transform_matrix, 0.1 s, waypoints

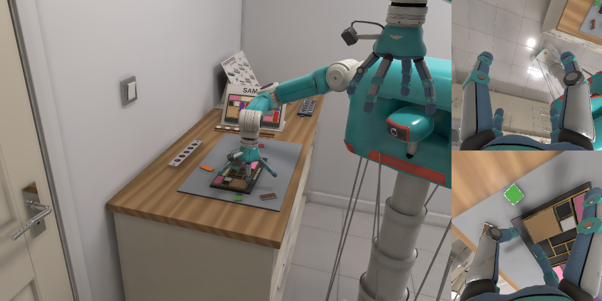R 306 -435 60, 0 -1 -100, -69 -73 0, 30, tips 0 -22 123, 96 0 108, 0 22 123, -96 0 108. L 481 58 501, 0 0 -100, 0 -100 0, 126, tips 0 73 123, 73 0 123, 0 -73 123, -73 0 123. Base. Camera 1136 318 695, -62 -65 -43, -73 69 2
right matrix: 0.726 -0.687 0.002 0.306 -0.687 -0.726 -0.007 -0.435 0.006 0.004 -1.000 0.060; gripper: 0.030; thumb: 0.000 -0.022 0.123; index: 0.096 0.000 0.108; middle: 0.000 0.022 0.123; ring: -0.096 0.000 0.108
left matrix: 1.000 0.000 0.000 0.481 0.000 -1.000 0.001 0.058 0.000 -0.001 -1.000 0.501; gripper: 0.126; thumb: 0.000 0.073 0.123; index: 0.073 0.000 0.123; middle: 0.000 -0.073 0.123; ring: -0.073 0.000 0.123
base: 0.000 0.000 0.000

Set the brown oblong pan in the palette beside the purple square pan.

right matrix: 0.905 -0.425 -0.003 0.292 -0.425 -0.905 -0.001 -0.356 -0.002 0.002 -1.000 0.051; ring: -0.096 0.000 0.109
left matrix: 1.000 0.000 0.000 0.480 0.000 -1.000 0.000 0.058 0.000 0.000 -1.000 0.501
base: -0.001 0.000 -0.001
